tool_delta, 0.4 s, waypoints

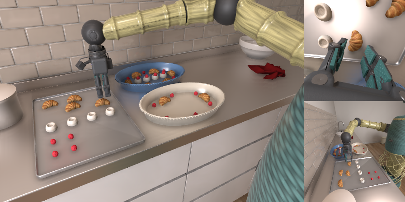R -198 405 739, 2 100 0, -30 0 95, 44. Base. Camera 475, 0 53 85, 100 -1 0

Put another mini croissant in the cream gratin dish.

R502501545499500496500 B500500500
